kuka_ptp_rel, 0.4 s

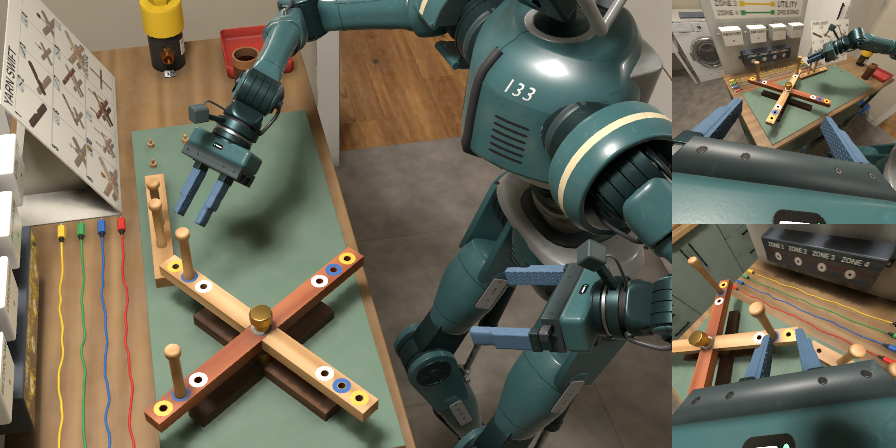R joints 63 48 -67 112 -133 52 35, 558 -114 174, 67 43 -60, 53 -85 0, 32. L joints -41 51 79 132 125 -74 142, 297 346 330, 64 -66 -39, -75 -66 -11, 110. Torso joints 438. Base. Camera 770 1024 1221, -27 -68 -69, -93 37 0

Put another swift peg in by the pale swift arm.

R: PTP_REL {A1 -1.73, A2 13.04, A3 0.65, A4 1.91, A5 2.07, A6 -5.27, A7 1.07}
L: PTP_REL {A1 0.05, A2 0.19, A3 0.22, A4 -0.09, A5 0.13, A6 -0.08, A7 0.20}
SET_torso({t1 -1.5})
